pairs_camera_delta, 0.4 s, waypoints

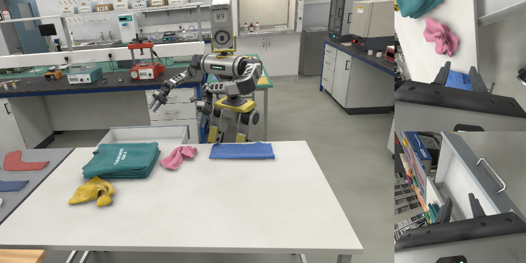R -316 -160 2016, -56 83 -9, 46 40 79, 40. L 21 -41 1623, -21 97 -10, 45 18 87, 45. Base. Camera 1571, -8 -90 -42

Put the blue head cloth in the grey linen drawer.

R: position x=+19 y=-10 z=-115 rotation rx=+17.9 ry=-7.8 rz=-17.7 | L: position x=+0 y=+0 z=+0 | base forward=+0 left=+0 turn_left=+0.0
